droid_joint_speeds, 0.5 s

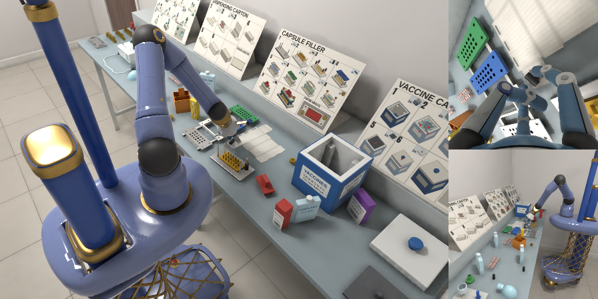R joints -66 50 -46 132 -43 -33 -113, 484 179 44, 50 17 -85, -80 -28 -53, 35, tips 0 28 102, 21 12 147, -21 12 147. Torso joints 561. Base. Camera -159 -570 906, 44 57 -69, 79 -62 0

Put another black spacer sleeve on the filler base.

[0.00, -0.01, 0.01, -0.01, -0.01, 0.03, 0.02, 0.76, 0.000, 0.000, 0.000, 0.000, 0.000, 0.000, 0.000, 0.000, 0.000, 0.000, 0.000, 0.000, 0.000]
